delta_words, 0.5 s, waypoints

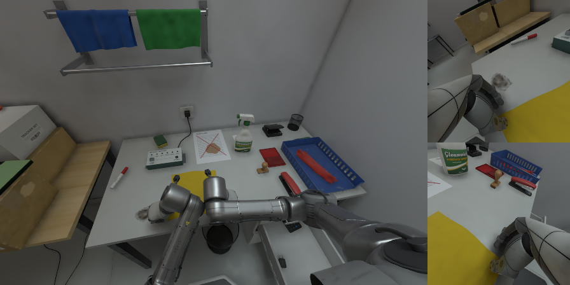R 31 691 335, -34 94 11, 92 31 23, 26, tips 15 29 134, 24 72 135, 7 72 135, -11 73 132. L -205 690 289, 15 97 20, 97 -18 15, 26, tips 15 -29 134, 24 -72 135, 7 -72 135, -11 -72 132. Base. Head -11 43. Camera 1456, 0 68 73, 100 0 0

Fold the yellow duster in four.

R right 2 up 7 away 4 tipnear 1 ccw 1 tipleft 4 open 6t500496500i500504500m500504500r500504500 L left 3 up 7 away 4 tipaway 1 cw 1 tipright 5 open 6t499503500i500496500m500496500r500496500 B500500500
